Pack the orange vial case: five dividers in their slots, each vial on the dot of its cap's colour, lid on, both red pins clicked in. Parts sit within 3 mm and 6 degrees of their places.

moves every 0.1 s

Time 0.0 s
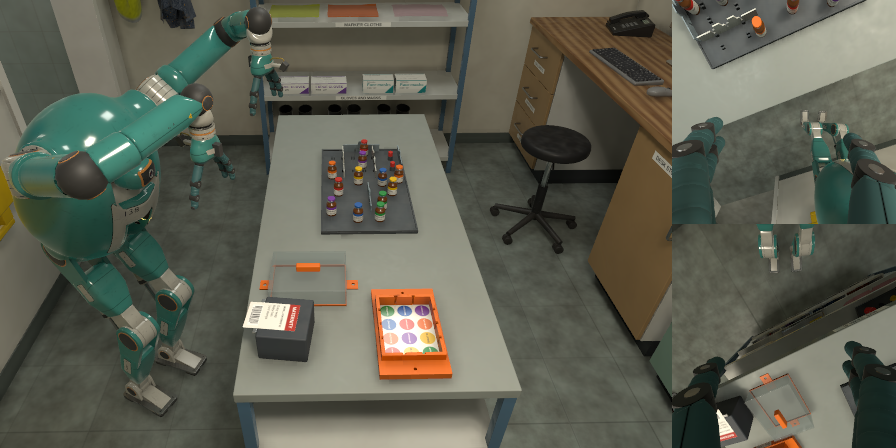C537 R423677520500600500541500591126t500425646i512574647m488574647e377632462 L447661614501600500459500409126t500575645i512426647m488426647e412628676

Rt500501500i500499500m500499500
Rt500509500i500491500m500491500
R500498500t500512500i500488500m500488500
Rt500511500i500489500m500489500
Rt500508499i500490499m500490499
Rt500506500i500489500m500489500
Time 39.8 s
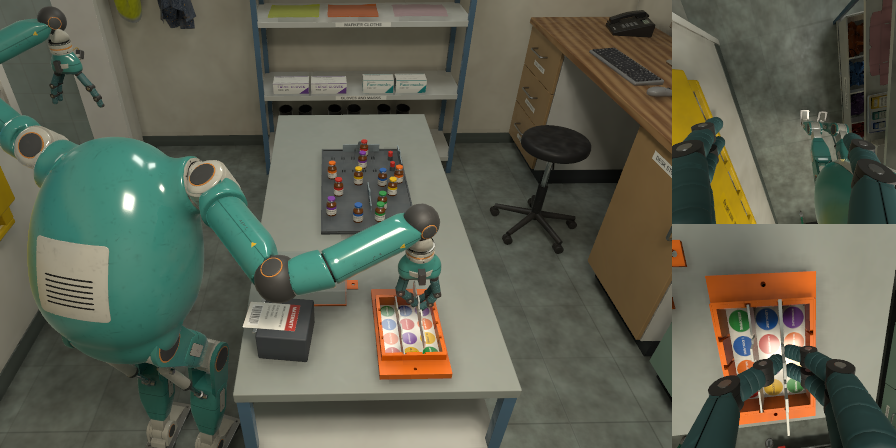C537 R546709453507600505600493500000t500492645i512507646m488507646e472672432 L306661618500600501597500476126t500575645i512426647m488426647e250628573

R502505501
R501506501500500501500
R500506500
R500506500
R500506500
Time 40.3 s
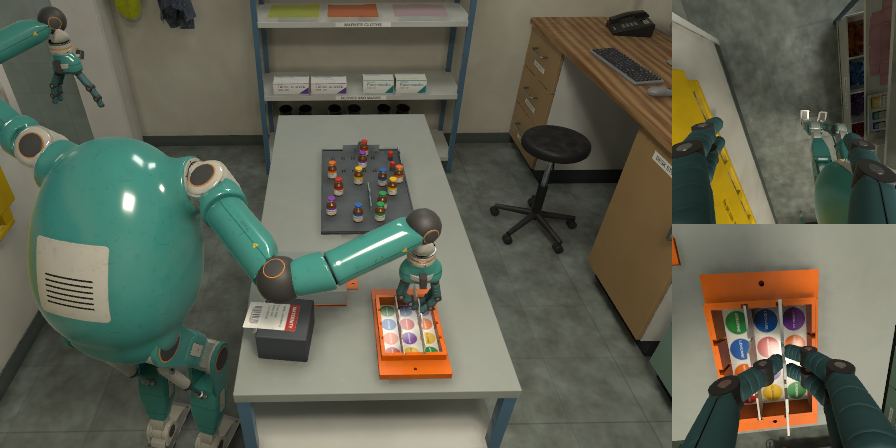C537 R546712453506600505600494500000t500492645i512507646m488507646e473673433 L306661618500600501597500476126t500575645i512426647m488426647e250628573

R500504499
R500503497
R500503497
R500504498
R500505500499500500500
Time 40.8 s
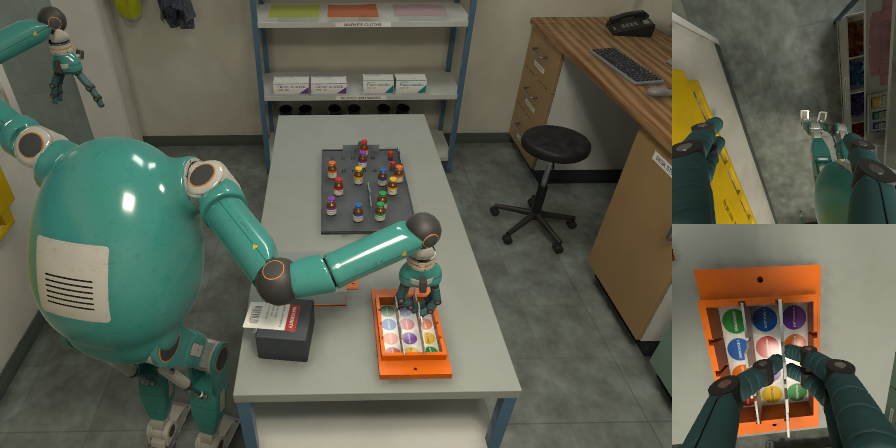C537 R546714452506600505600494501000t500492645i512507646m488507646e472674432 L305661618500600501597500476126t500575645i512426647m488426647e250628573

R500506501497500500500
R500506501497500500500
R500505501497500500500
R500505501
R500506501498500500500
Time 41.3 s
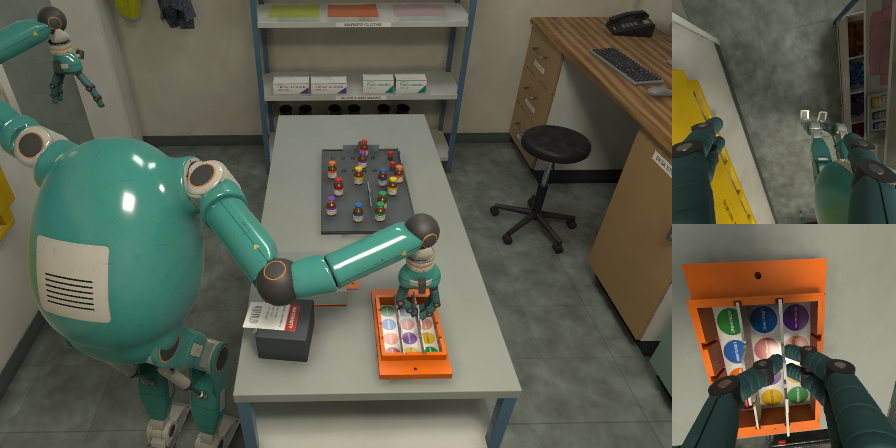C537 R546718453506600500600494501000t500492645i512507646m488507646e472674433 L306661618500600501597500476126t500575645i512426647m488426647e250628573

R500506501
R500506500
R500506500
R500506500
R500505500
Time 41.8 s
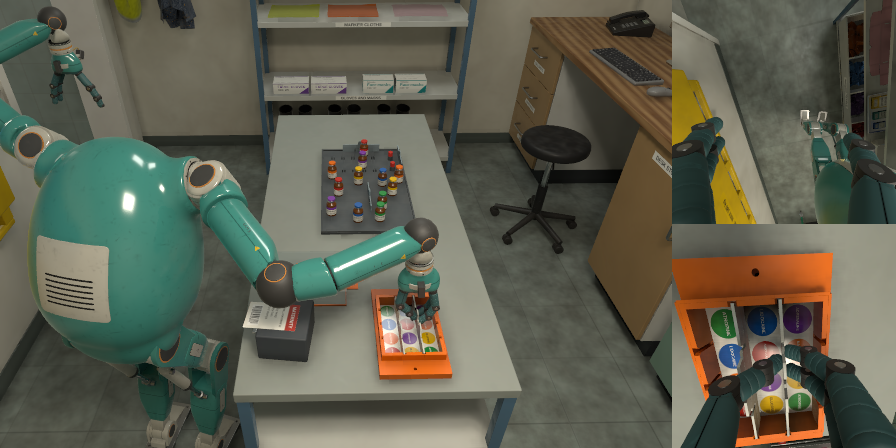C537 R546721453506600499600494501000t500492645i512507646m488507646e472676433 L306661618500600501597500476126t500575645i512426647m488426647e250628573

R500503500
R500502500
hold
hold
R500500500
hold
hold
hold
R500500500
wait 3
Rt500510495i500492496m500492497
R500501500t500504499i500497499m500497499
R500502500t500499500i500501500m500501500
Rt500498500i500502500m500502500
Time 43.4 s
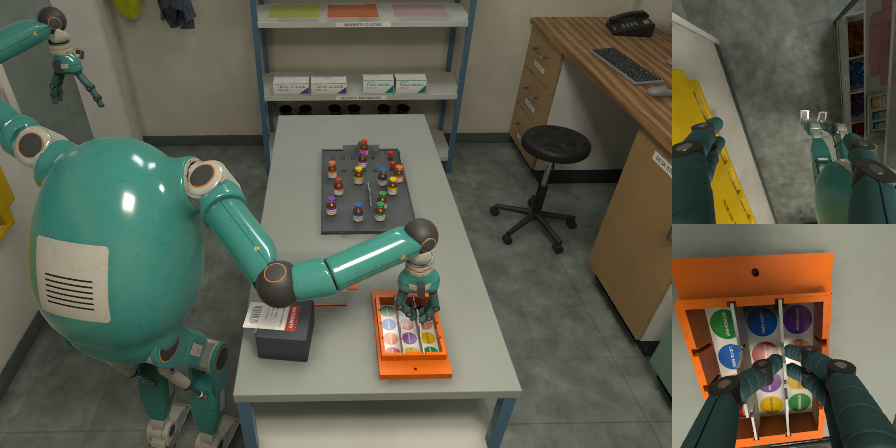C537 R546721453506600499600494501000t500491646i512508647m488508647e472676433 L305661618500600501597500476126t500575645i512426647m488426647e250628573

Rt500497500i500503500m500503500
Rt500496500i500504500m500504500
Rt500494500i500506500m500505500
Rt500496500
Rm500503500
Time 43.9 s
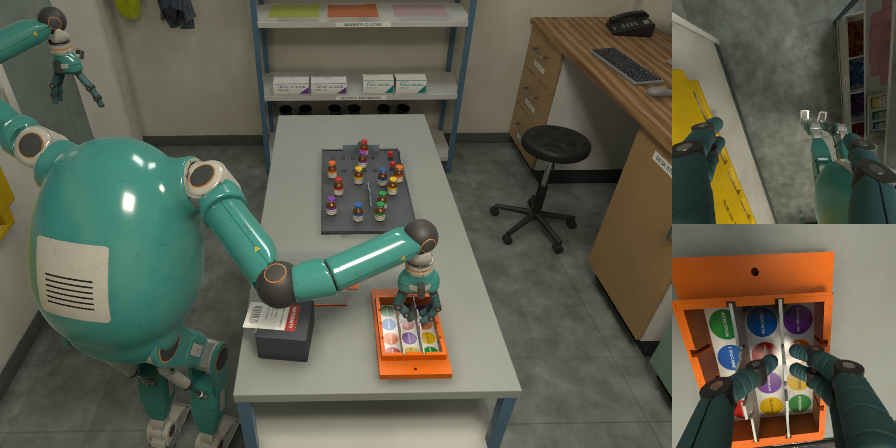C537 R546721453506600499600494501011t500485646i512514647m488513647e472676433 L306661618500600501597500476126t500575645i512426647m488426647e250628573

Rt500499500
hold
hold
R500499500
R500492500
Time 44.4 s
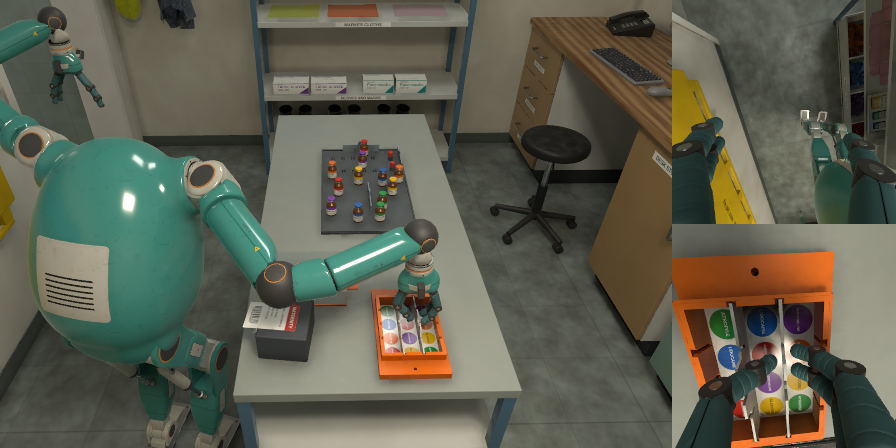C537 R546721453506600500600494501014t500484646i512515647m488515647e472676433 L306661618500600501597500476126t500575645i512426647m488426647e250628573

R500482500
R500468502
R500458506
R497463520
R494475537
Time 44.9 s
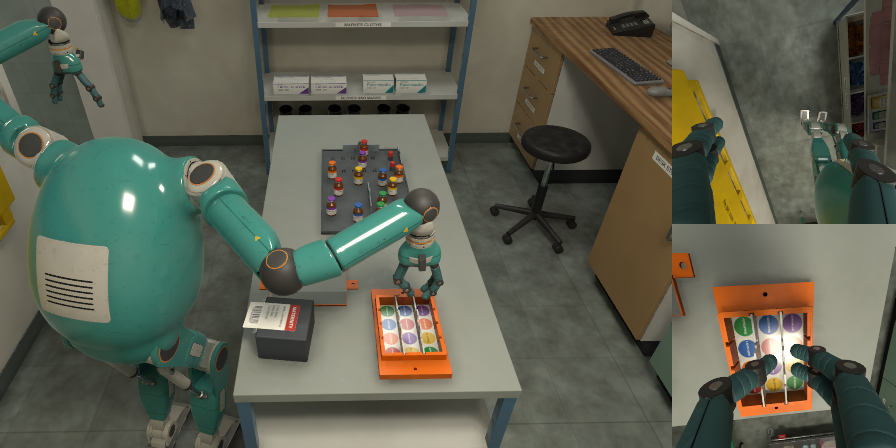C537 R546704459506600499600494501014t500484646i512515647m488515647e475668433 L305661618500600501597500476126t500575645i512426647m488426647e250628573

R493487548
R492495552
R492499553e513490510
R492500552e515486512
R491500552e517491515
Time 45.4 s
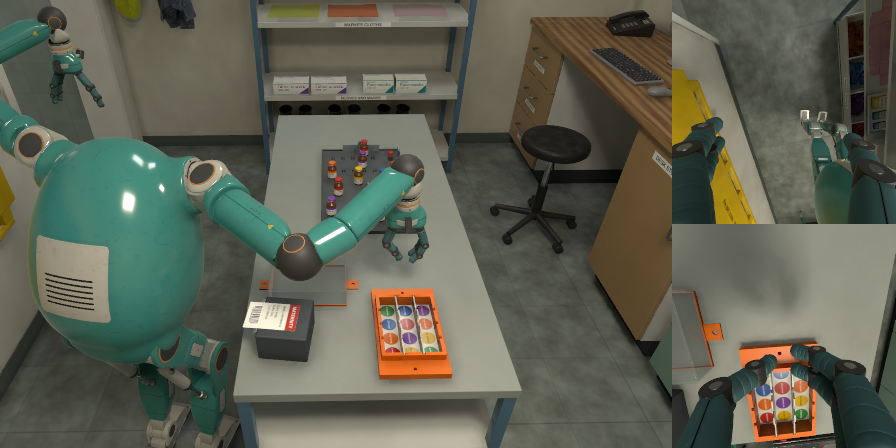C537 R541702486507600499600493501014t500484646i512515647m488515647e482664439 L305661618500600501597500476126t500575645i512426647m488426647e251628573

R492500552501500500500e519496518
R492500553
R492500552
R492500552
R492500552
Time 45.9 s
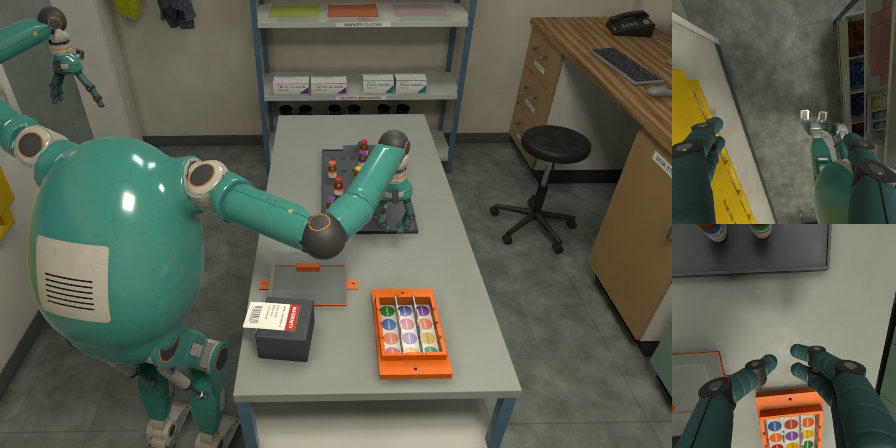C537 R537702515507600500600493501014t500484646i512515647m488515647e494661452 L306661618500600501597500476126t500575645i512426647m488426647e250628573

R492500553
R492500552
R491499552
R491499552
R492499553
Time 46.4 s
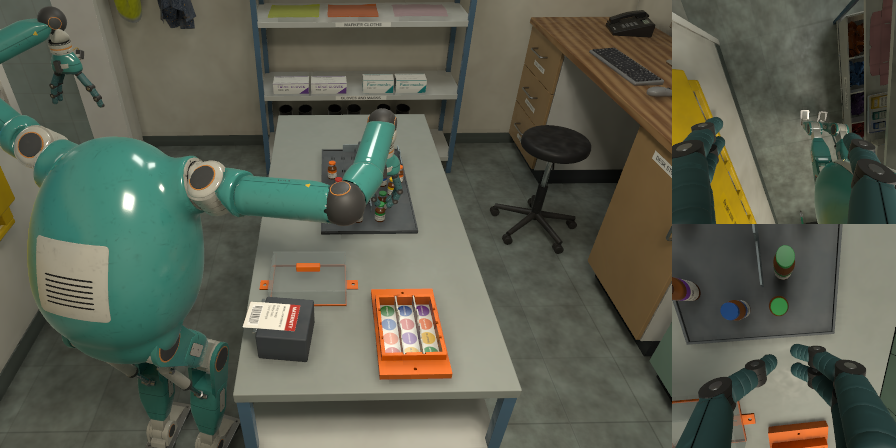C537 R533702540507600499600493501014t500484646i512515647m488515647e504655471 L306661618500600501597500476126t500575645i512426647m488426647e250628573

R492500552
R492500552
R491501552501500499500
R491503551
R492507549
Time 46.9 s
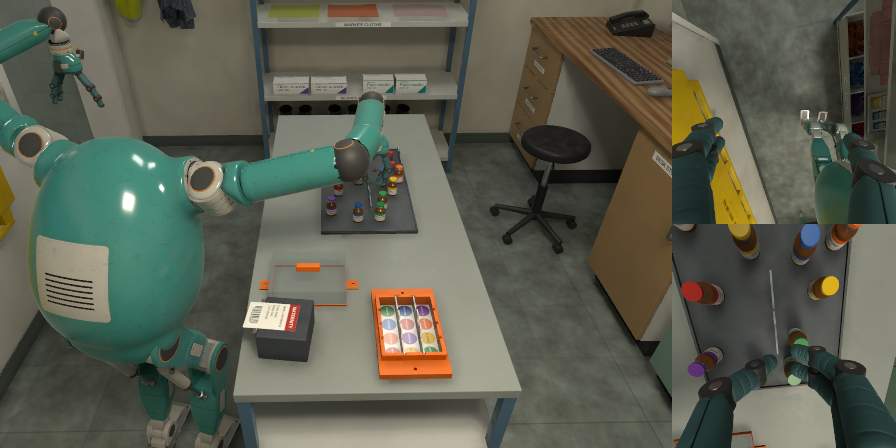C537 R528702571508600500600492501014t500484646i512515647m488515647e507643496 L306661618500600501597500476126t500575645i512426647m488426647e250628573

R494512538
R496515523
R499511510
R500504503
hold
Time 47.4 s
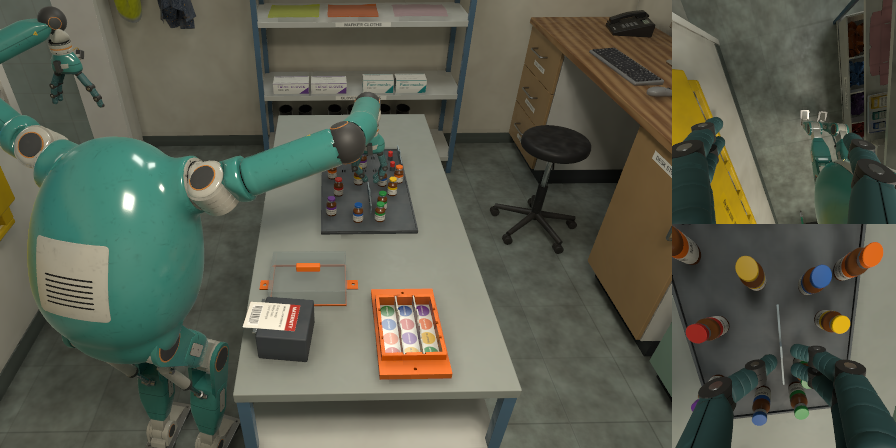C537 R527707580508600500600492501014t500484646i512515647m488515647e505638508 L306661618500600501597500476126t500575645i512426647m488426647e250628573

hold
R499509498
R499519497
R499525497500499500500
R499525498
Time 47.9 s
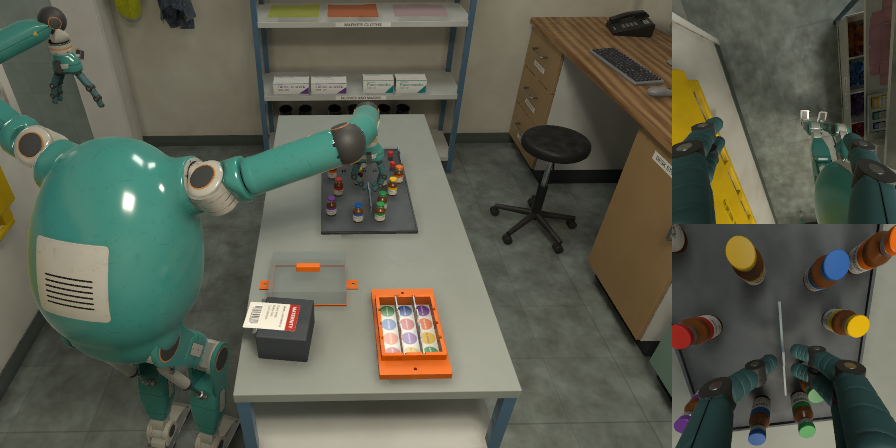C537 R526715579508600500600492501014t500484646i512515647m488515647e505639508 L306661618500600501597500476126t500575645i512426647m488426647e250628573

R500521499
R500514500
R500507500
hold
hold
Rt500504500i500496500m500496500
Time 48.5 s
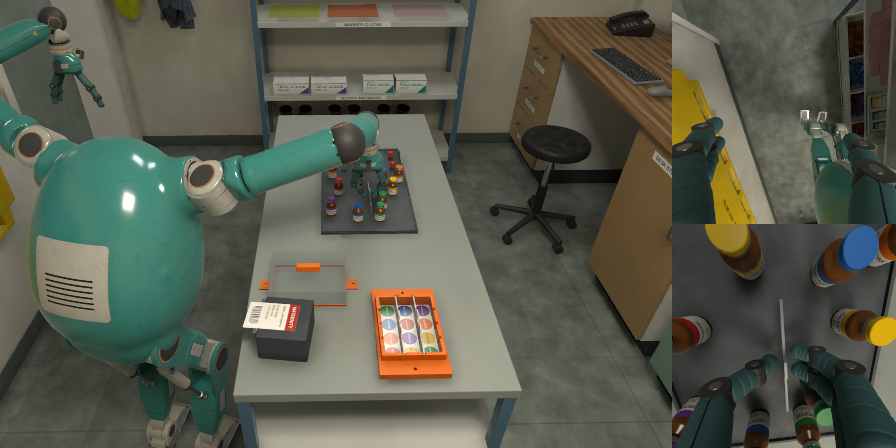C537 R526721579508600500600492502013t500484646i512515647m488515647e505640509 L306661618500600501597500476126t500575645i512426647m488426647e250628573

Rt500505500i500495500m500495500
Rt500505500i500495500m500495500
Rt500505500i500495500m500495500
Rt500505500i500495500m500495500
Rt500505500i500495500m500495500
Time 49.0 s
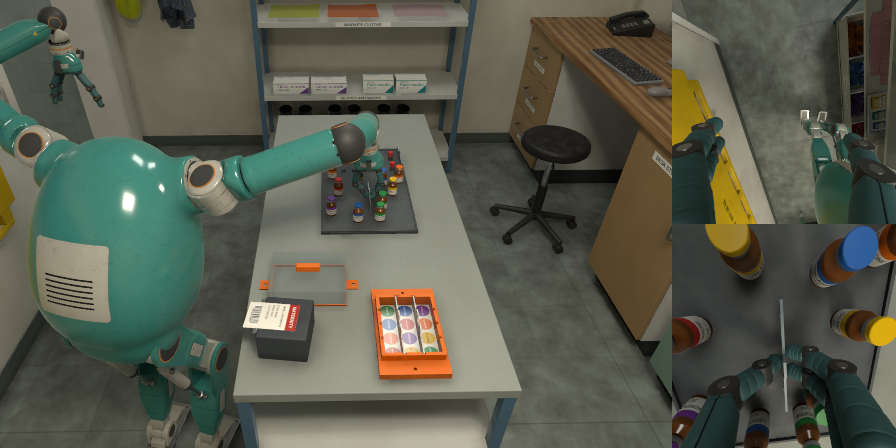C537 R526721579508600500600492502000t500491646i512508647m488508647e505640509 L306661618500600501597500476126t500575645i512426647m488426647e250628573

Rt500503499i500498499m500498499
Rt500507496i500495497m500495497
Rt500512493i500491495m500491495
hold
Rt500512494i500490496m500490496
hold
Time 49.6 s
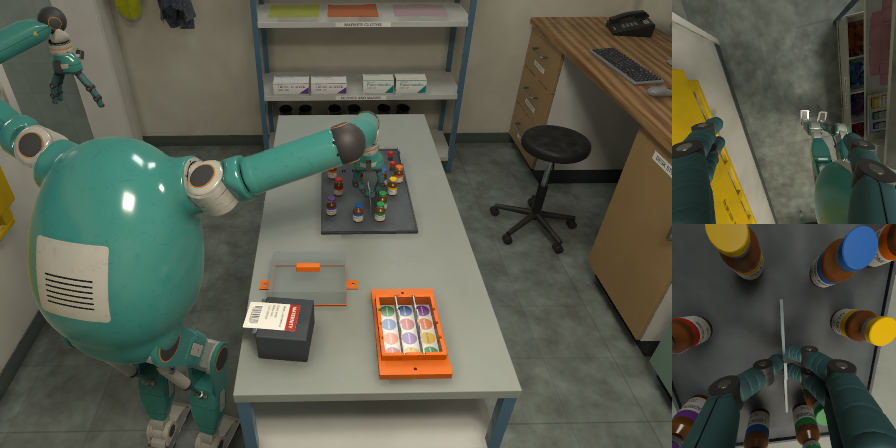C537 R526721579508600500600492502000t500492645i512507646m488507646e505640509 L306661618500600501597500476126t500575645i512426647m488426647e250628573

hold
R500490500
R500478500
R500464499
R500456495
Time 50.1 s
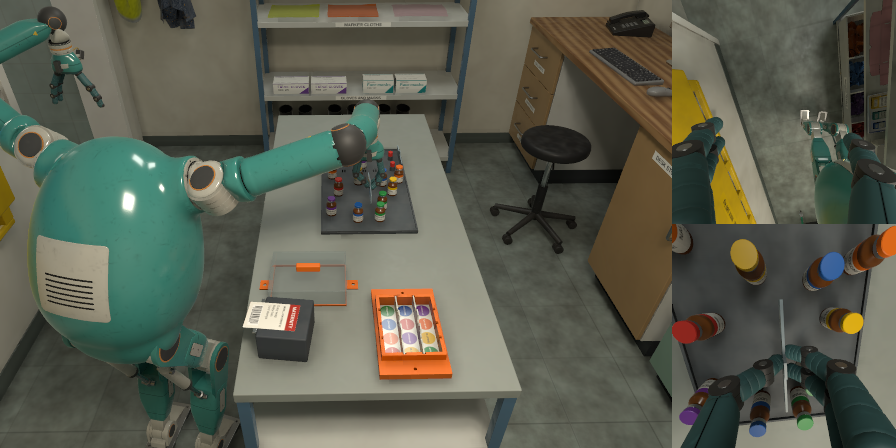C537 R526709578508600501600492501000t500492645i512507646m488507646e506639507 L306661618500600501597500476126t500575645i512426647m488426647e250628573

R502460480500504500500
R505471464500508500500
R506486453500513500500e503521457
R506496449500517500500
R507500447499519499500
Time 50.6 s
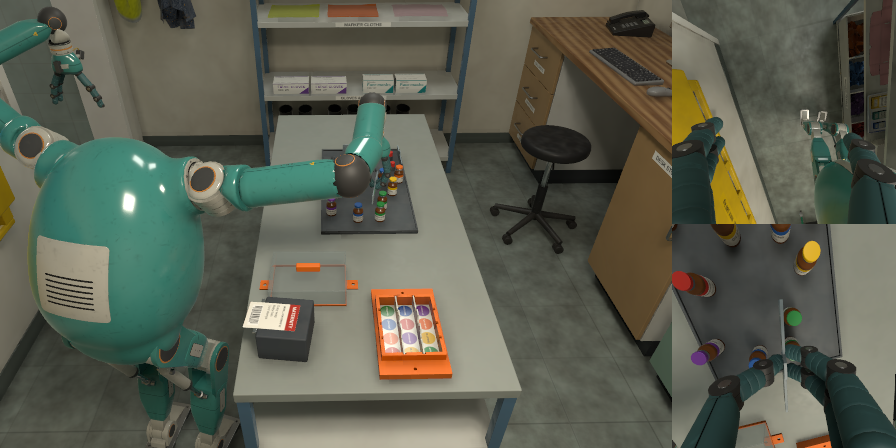C537 R529699557508600500598492480000t500492645i512507646m488507646e507648487 L306661618500600501597500476126t500575645i512426647m488426647e251629573

R506499449500519499500
R506500450500519500500
R506501449500519500500e488516461
R506501449500519500500e484508460
R506500449500519499500e482503463
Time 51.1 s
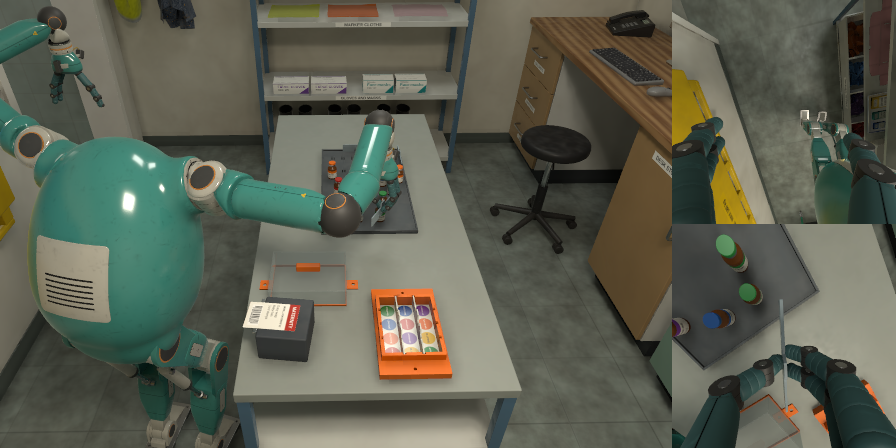C537 R532699530509600498585491447000t500492645i512507646m488507646e501658465 L306661618500600501597500476126t500575645i512426647m488426647e250628573

R506500449500519499500e481505466
R506500449500519500500e479508466
R506500449500519500500
R506500449500519500500
R506501450500519499500
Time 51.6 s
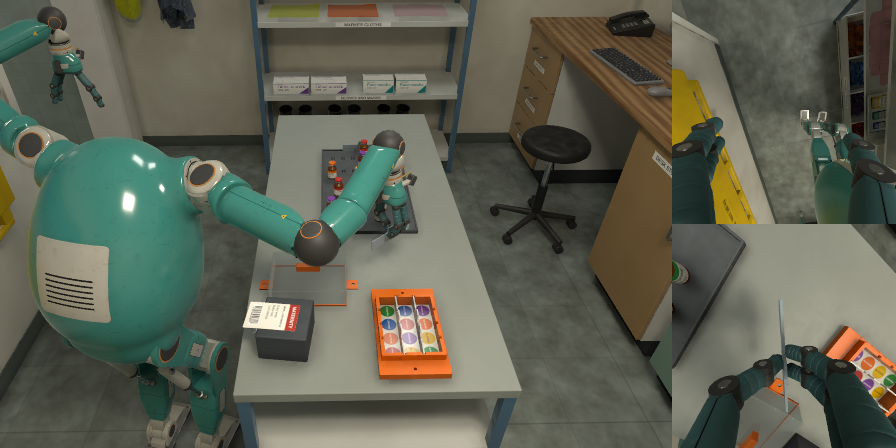C537 R535699502508600496561491421000t500492645i512507646m488507646e490662447 L306661618500600501597500476126t500575645i512426647m488426647e250628573

R506501450500519499500
R506500449500519500500
R506500449500518500500
R506500449500518499500
R506500449500519499500
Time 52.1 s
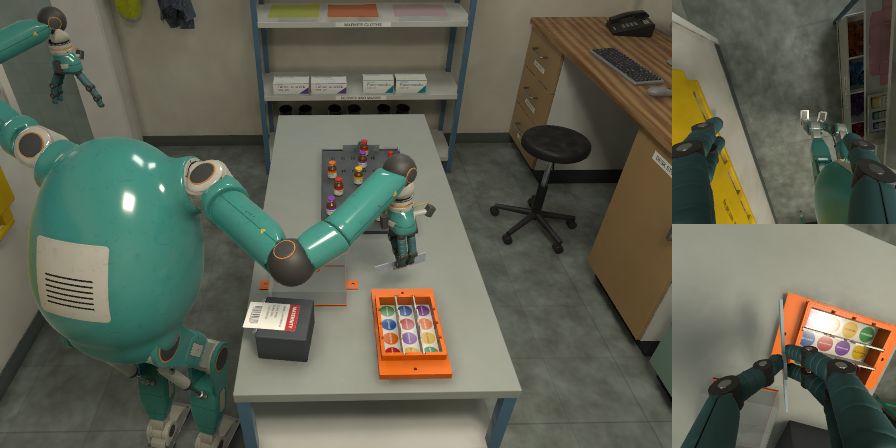C537 R538699474508599494530492405000t500492645i512507646m488507646e478665436 L306661618500600501597500476126t500575645i512426647m488426647e250628573

R506500449500519499500
R506502450500518499500
R506510452500516500500
R505518457500513500500
R503523473
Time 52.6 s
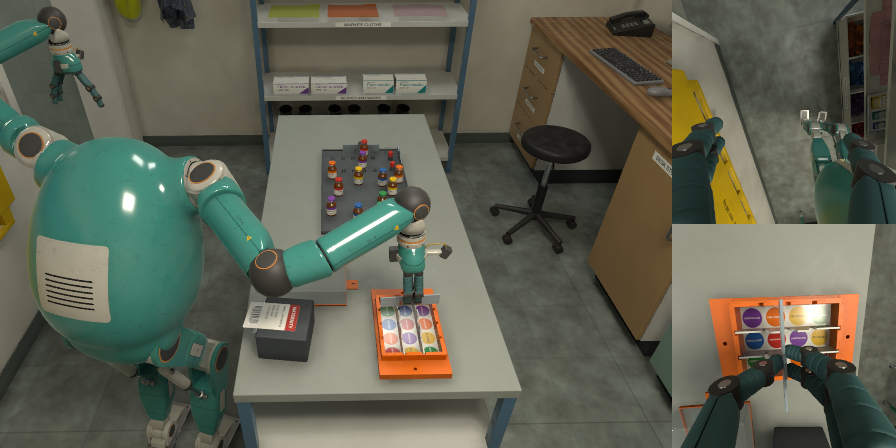C537 R541704449506600492501492400000t500492645i512507646m488507646e470666430 L306661618500600501597500476126t500575645i512426647m488426647e250628573

R501524489
R501516498
hold
R500500501
R500499501500501500500
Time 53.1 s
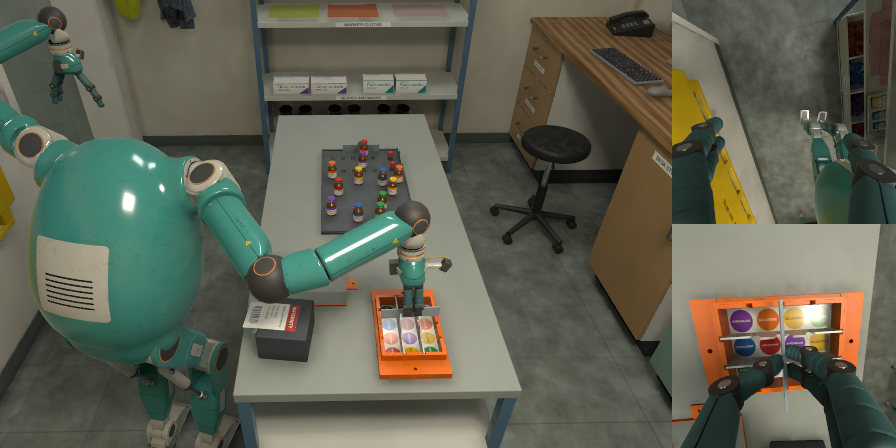C537 R541710448506599492501492400000t500492645i512507646m488507646e469670430 L306661618500600501597500476126t500575645i512426647m488426647e250628573

hold
R500500500
hold
R500502499499500499500
R500504498499499498500
R500505498499499498500
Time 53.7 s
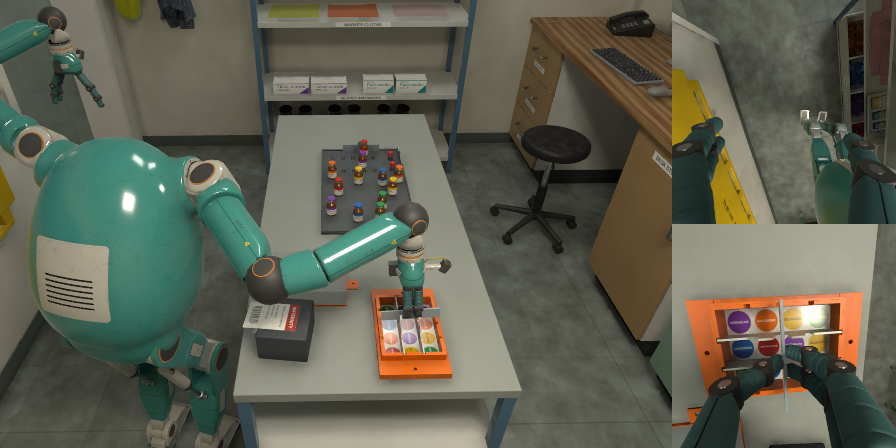C537 R541710448508599491501491400000t500492645i512507646m488507646e468670429 L306661618500600501597500476126t500575645i512426647m488426647e250628573

R500506499
R499506499
R499506499
R500505500
R499504501
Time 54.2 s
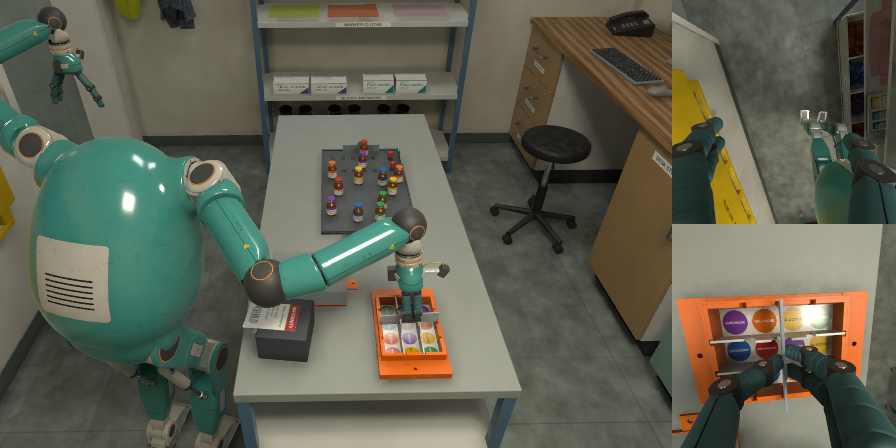C537 R541714447509599491501491400000t500492645i512507646m488507646e467672429 L306661618500600501597500476126t500575645i512426647m488426647e250628573

R497503500
R498503500
R500504500500500501500
R501506500500500503500
R501506500500500504500
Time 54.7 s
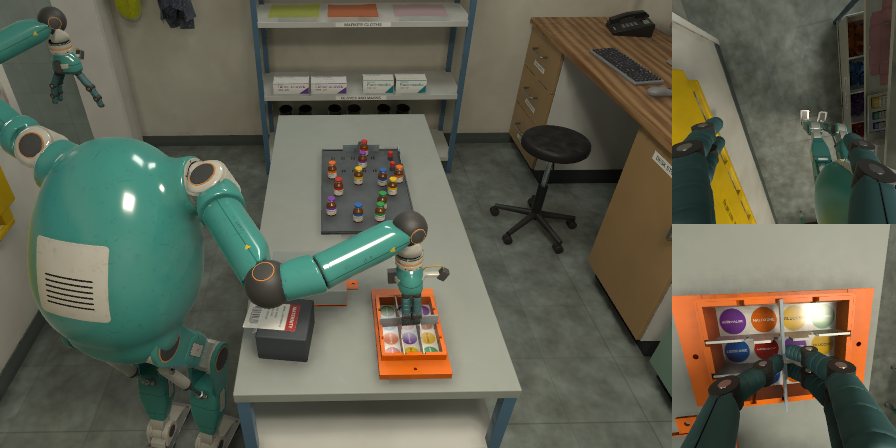C537 R541716447506599491501491400000t500492645i512507646m488507646e467673429 L306661618500600501597500476126t500575645i512426647m488426647e250628573

R501505500500500504500
R501505500500500504500
R501505500
R501506500
R501506500
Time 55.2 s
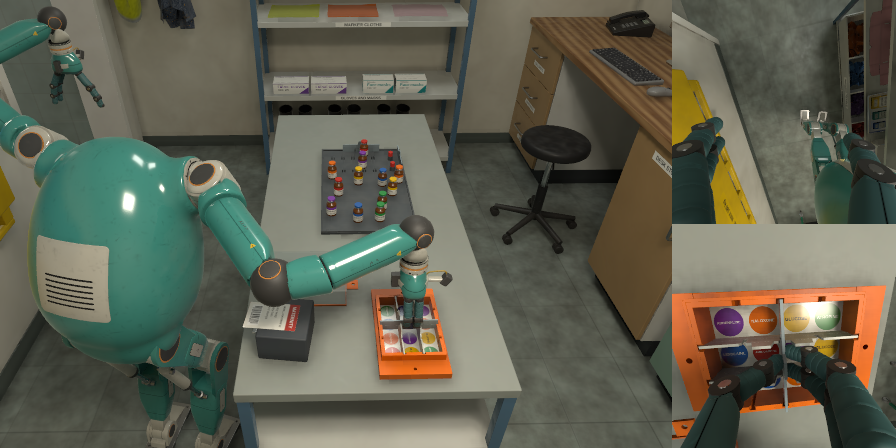C537 R541719447502600491502491400000t500492645i512507646m488507646e470673431 L306661618500600501597500476126t500575645i512426647m488426647e250628573

R500506500
R500506500
R500505500
R500504500
hold
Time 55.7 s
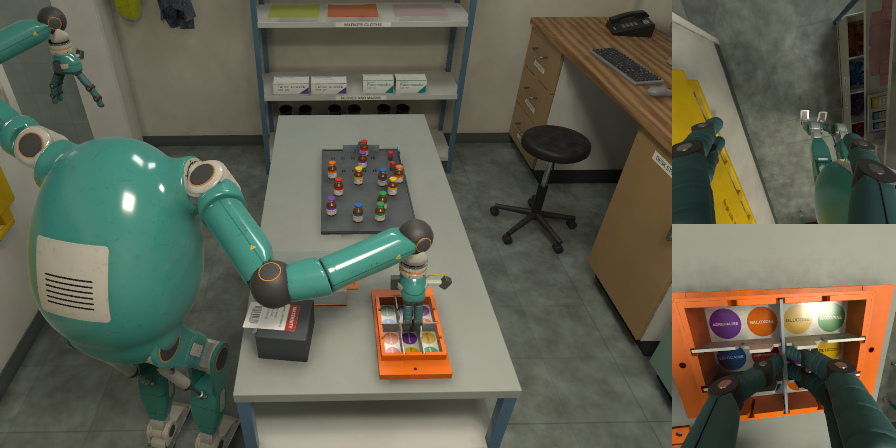C537 R541721447502600491502491400000t500492645i512507646m488507646e470674431 L305661618500600501597500476126t500575645i512426647m488426647e250628573

hold
R500500500
hold
hold
hold
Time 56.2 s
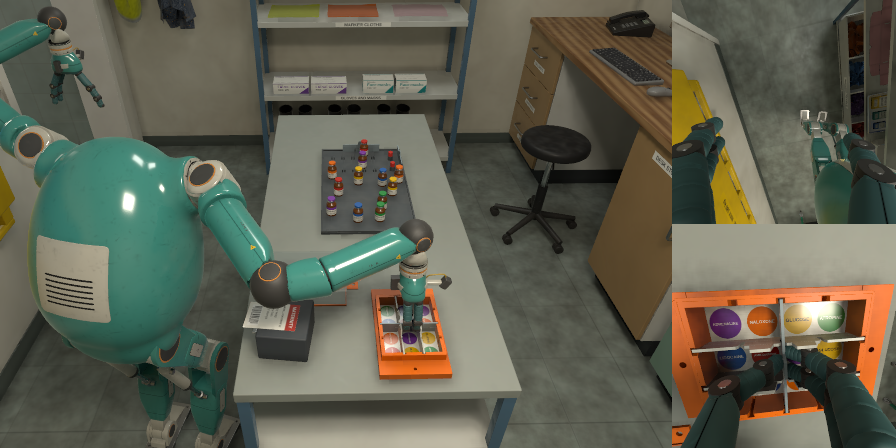C537 R541721447502600491502491400000t500492645i512507646m488507646e470674431 L306661618500600501597500476126t500575645i512426647m488426647e250628573

Rt500510495
R500501500t500505498i500495498m500495498
Rt500499500i500501500m500501500
R500502500t500499500i500502500m500502500
Rt500498500i500503500m500503500
Rt500496500i500504500m500504500
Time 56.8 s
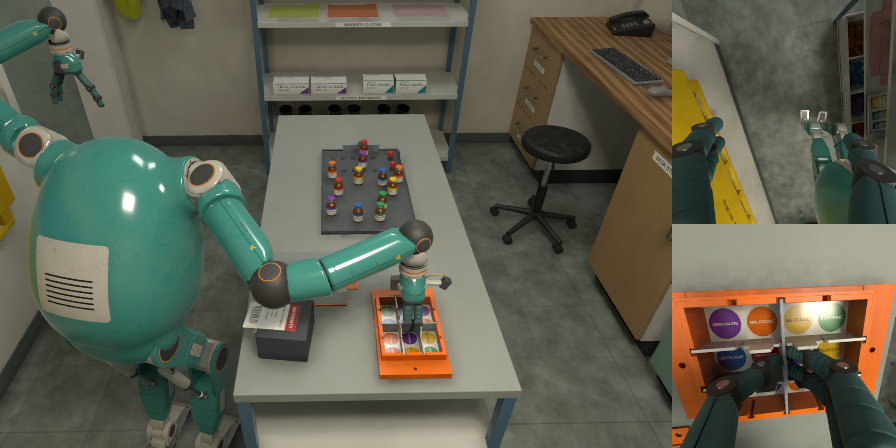C537 R541721447502600491502491400001t500491645i512509647m488509647e470675431 L305661618500600501597500476126t500575645i512426647m488426647e250628573

Rt500494500i500505500m500505500
hold
Ri500503500m500503500
hold
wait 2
R500499500
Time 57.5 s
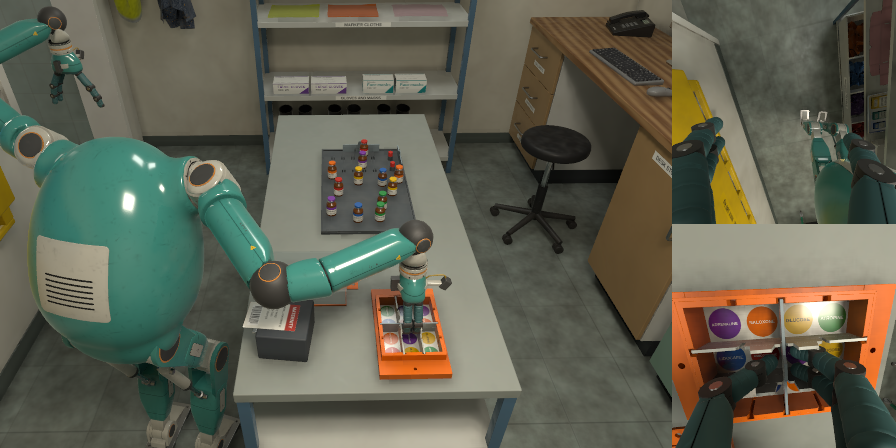C537 R541721447502600491502491400013t500484645i512515647m488515647e470675431 L306661618500600501597500476126t500575645i512426647m488426647e250628573

R500494500
R500486500
R500474500
R500463500
R500462501
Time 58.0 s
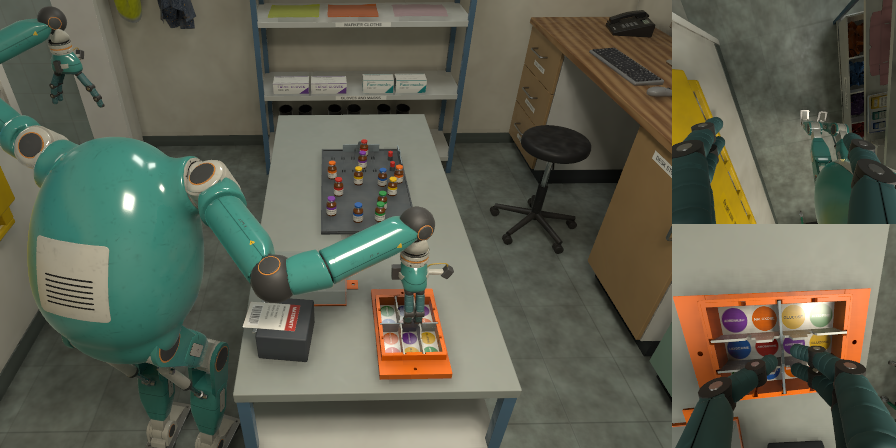C537 R541711447502600491502491400013t500484645i512515647m488515647e471669431 L306661618500600501597500476126t500575645i512426647m488426647e250628573

R500469500
R501481500
R501492500
hold
hold
B501500500
